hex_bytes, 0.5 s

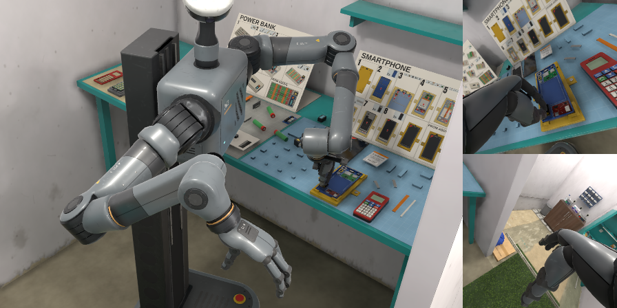R 60 772 711, 0 100 0, 95 0 -32, 96, tips 17 -13 122, 29 106 123, 6 107 125, -18 107 121. L 303 979 1281, -2 100 -3, -44 -3 -90, 0, tips 16 -39 123, 25 -59 125, 6 -45 63, -14 -42 57. Base. Camera 1026, 1 57 82, 100 -2 0

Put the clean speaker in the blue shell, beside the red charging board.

8008008008008008000008008008008008008008008008008008008007CC8018397EE8037F2FFF800800800800800800800800800800800800800800800
